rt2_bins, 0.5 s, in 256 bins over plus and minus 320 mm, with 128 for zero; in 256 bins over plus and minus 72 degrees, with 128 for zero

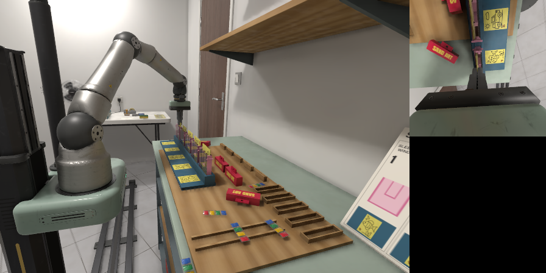R 410 470 138, 0 0 -100, -100 -4 0, 0. Base. Camera 219 -665 364, 28 93 -26, 96 -28 3

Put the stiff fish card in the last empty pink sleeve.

0 128 128 128 128 128 128 224 128 128 128
